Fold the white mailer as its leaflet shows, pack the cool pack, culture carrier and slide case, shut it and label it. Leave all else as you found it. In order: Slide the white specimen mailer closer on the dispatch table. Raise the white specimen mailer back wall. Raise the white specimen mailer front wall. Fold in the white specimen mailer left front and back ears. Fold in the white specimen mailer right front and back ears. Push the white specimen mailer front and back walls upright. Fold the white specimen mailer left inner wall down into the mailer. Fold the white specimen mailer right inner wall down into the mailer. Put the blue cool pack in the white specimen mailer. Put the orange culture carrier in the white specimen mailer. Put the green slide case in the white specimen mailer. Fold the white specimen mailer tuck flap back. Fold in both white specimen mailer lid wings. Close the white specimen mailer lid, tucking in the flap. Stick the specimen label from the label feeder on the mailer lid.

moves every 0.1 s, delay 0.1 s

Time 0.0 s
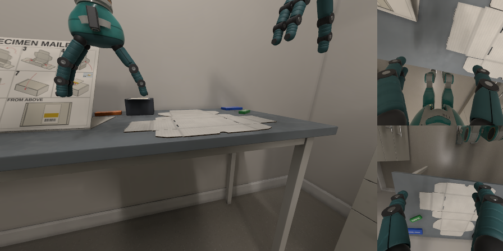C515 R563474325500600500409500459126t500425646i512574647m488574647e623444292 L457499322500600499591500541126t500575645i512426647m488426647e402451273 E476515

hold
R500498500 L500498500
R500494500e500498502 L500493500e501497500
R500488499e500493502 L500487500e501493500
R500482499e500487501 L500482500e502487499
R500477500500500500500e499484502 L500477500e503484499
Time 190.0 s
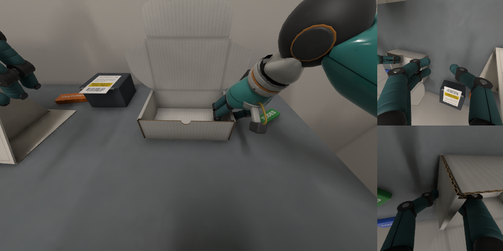C545 R529560317484590539401487489004t500490643i512512646m488510646e595527250 L441521288534594507406534502037t500528645i512473647m488474646e370490235 E500545

hold
R500500500
hold
Rt500511495i500491497m500489495
R501502500500499500500t500504499i500497499m500496499
R501502499t500499500i500501500m500501500
R501496499t500498500i500502500m500502500
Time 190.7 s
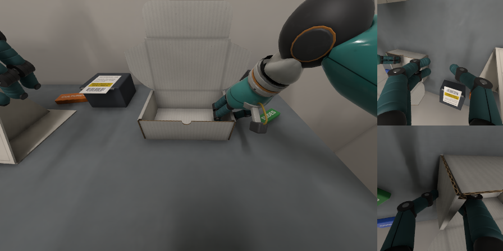C545 R529561317483590539402487488005t500490644i512512646m488511646e596527250 L441521288534594507406534502037t500528645i512473647m488474646e370490235 E500545

R501489499t500497500i500503500m500503500
R499478500498504496500t500496500i500504500m500504500
R497471499496508492500t500486501i500512500m500513500
R495467500496509491500t500478501i500519500m500520500
R496468499496508492500t500473501i500525500m500526500e482483531
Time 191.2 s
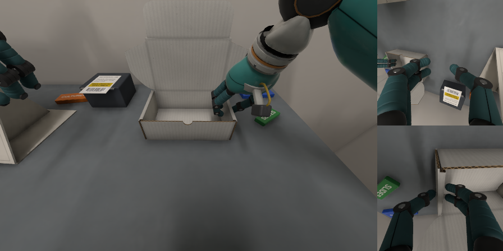C545 R529550317493593537400494495024t500479645i512521647m488520646e592524257 L441521288534594507406534502037t500528645i512473647m488474646e370490235 E500545

R496468499497505495500t500472501i500527500m500528501e493476530
R501471499t500473500i500528500m500529500e507471526
R523481496497499500500t500471500i500526500m500528500e536466513
R548493491494497500500t500472498i500528498m500524499e561459497
R559497489493496500500t500477495i500523495m500523495e570452485
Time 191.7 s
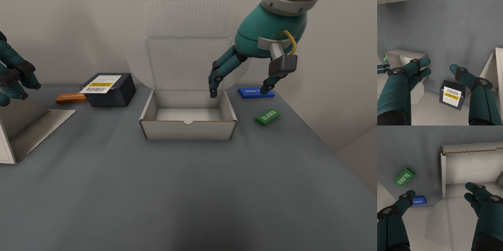C545 R535536315500595532400500500109t500436646i512561648m488562647e595511270 L441521288535594507406534502037t500528645i512473647m488474646e370490235 E500545

R559497492493497500500i500515495e559458477
R552498510493497500500e537471481
R544499530492496500500
R538500543492496500500
R533499549494497500500
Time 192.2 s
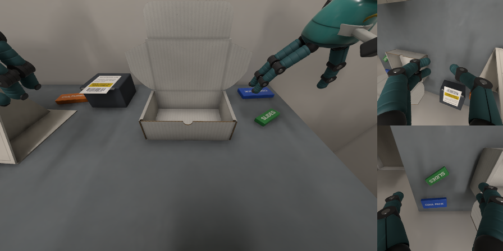C545 R563535321499598519400500494126t500418641i512580643m488580643e620492263 L441522288534594507406534502037t500528645i512473647m488474646e370490235 E500545

R517500554496498499500
R501502559
R493502561
R493504557
R495517537e467504519
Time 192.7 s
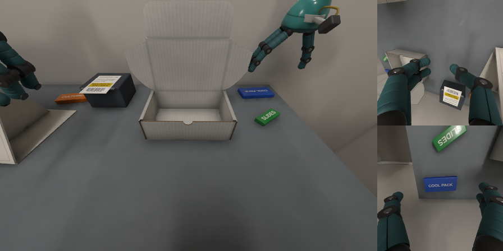C545 R569536352498599513400499491126t500418641i512580643m488580643e607487277 L441522288534594507406534502037t500528645i512473647m488474646e370490235 E500545

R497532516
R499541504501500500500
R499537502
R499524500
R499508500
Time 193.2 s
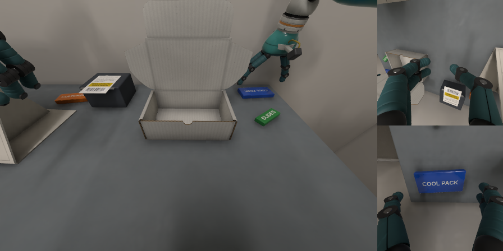C545 R568553359498599513400499491126t500418641i512581643m488580643e595492281 L441521288534594507406534502037t500528645i512473647m488474646e370490235 E500545

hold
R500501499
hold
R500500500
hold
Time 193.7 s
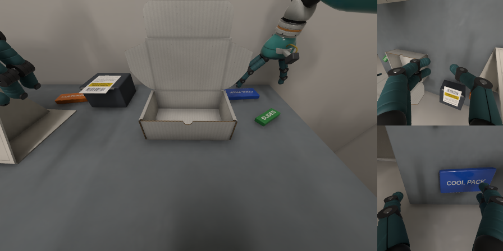C545 R568554359499599514400500491126t500418641i512581643m488580643e595493281 L441521288534594507406534502037t500528645i512473647m488474646e370490235 E500545

hold
R497500500t500501501i500501500
R485501498t500503502i500499500
R471503495t500507504i500496502m500497502
R464503495t500502501i500499501m500500501
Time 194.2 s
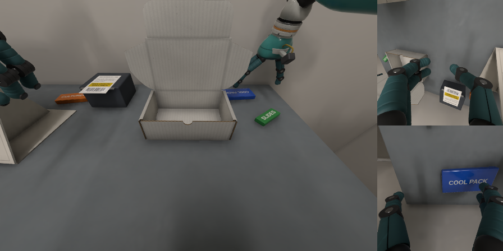C545 R565554358498599514400500491126t500419642i512581642m488580643e594493281 L441521288534594507406534502037t500528645i512473647m488474646e370490235 E500545

R467503495t500504501i500497501m500497501
R479502497t500497498i500501500m500501500
hold
Rm500501499
hold
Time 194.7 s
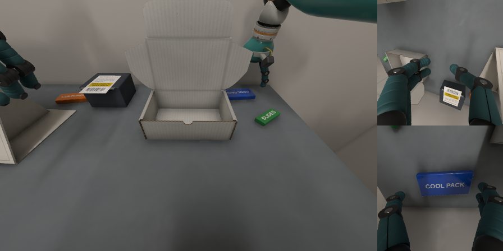C545 R552555356499599514400500491126t500420642i512580643m488580643e588495283 L441521288534594507406534502037t500528645i512473647m488474646e370490235 E500545

Rt500499500
hold
R497503499
R492510499
R491514499500499500500
R495514499
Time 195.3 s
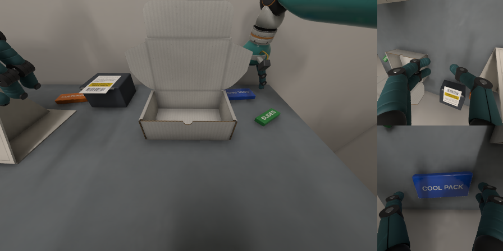C545 R550558356499599514400500491126t500419642i512580643m488579643e587496283 L441521288534594507406534502037t500528645i512473647m488474646e370490235 E500545

R499514500
R501514500
R500510500
R500505500
hold
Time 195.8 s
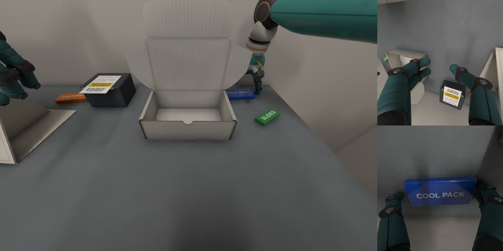C545 R549563356498599514400500490126t500418642i512580643m488579643e585499283 L441521288534594507406534502037t500528645i512473647m488474646e370490235 E500545

hold
R500500499t500506503i500495502m500499501
R500497499t500514504i500487504m500491504
Ri500488503
R500499500m500491502
Rt500504501i500493501m500493501
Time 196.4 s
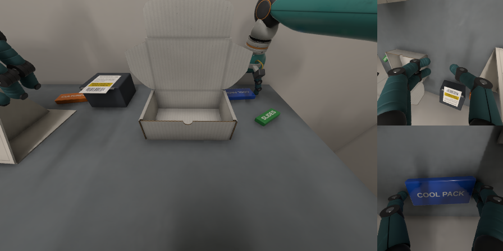C545 R549562356499599514400500490126t500425644i512574645m488575645e585498282 L441521288534594507406534502037t500528645i512473647m488474646e370490235 E500545

R500501500i500494500m500495500
Rt500503500i500494500m500495500
Rt500504501i500494501m500495500
Rt500505500m500496500
Rt500505502i500494502m500497501
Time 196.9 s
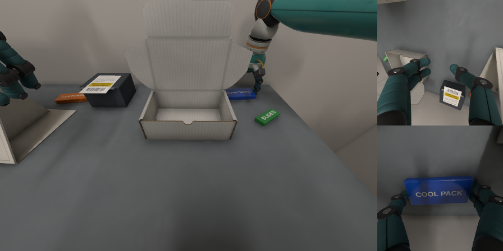C545 R549562356498599514400500490118t500431645i512566646m488565646e585498283 L441521288534594507406534502037t500528645i512473647m488474646e370490235 E500545

Rt500510503i500490502m500493502
Rt500515504i500486503m500488503
hold
Rt500515503i500486502m500488502
hold
Rt500515503
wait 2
R503489500
R509476500
R521462500
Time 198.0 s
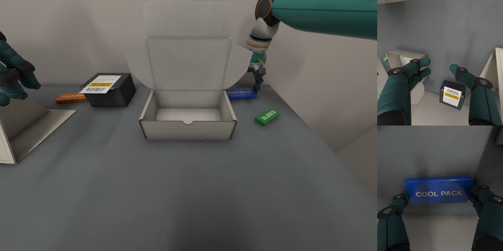C545 R550561356499599513400500490115t500432646i512564646m488564647e586498282 L441521288534594507406534502037t500528645i512473647m488474646e370490235 E500545

R533457495
R536462484500501500500
R533471470
R530478459500502500500
R525482452500502500500
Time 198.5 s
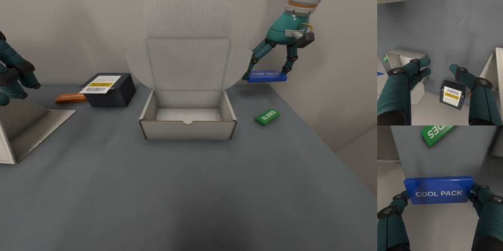C545 R565541349498599514400500491115t500432646i512564646m488564647e603492277 L441521288534594507406534502037t500528645i512473647m488474646e370490235 E500545

R506489447499502500500
R485495445499502500500
R475497445499502500500e512504484
R471498449499502500500
R460499469499502500500e489501511
